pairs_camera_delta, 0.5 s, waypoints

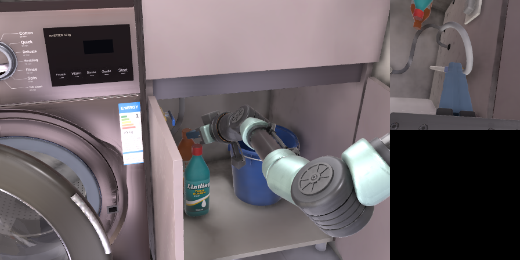R -8 11 1007, -48 10 87, -81 33 -48, 0. Camera 973, 0 -90 -44

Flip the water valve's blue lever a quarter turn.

position x=-43 y=-52 z=+47 rotation rx=+8.6 ry=+1.5 rz=+7.1
